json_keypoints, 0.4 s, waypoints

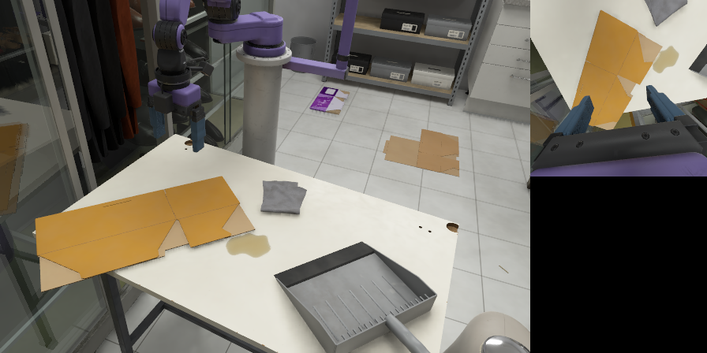R 477 -11 230, 0 0 -100, 14 99 0, 94. Camera 1128 413 677, -77 -26 -58, -36 93 5
{"arm": {"points": [477.3, -11.0, 350.0, 469.1, -67.6, 230.1, 484.6, 45.4, 229.9]}}

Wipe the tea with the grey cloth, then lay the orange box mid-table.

{"arm": {"points": [519.7, -86.1, 210.0, 487.1, -133.3, 90.1, 551.3, -39.1, 89.8]}}
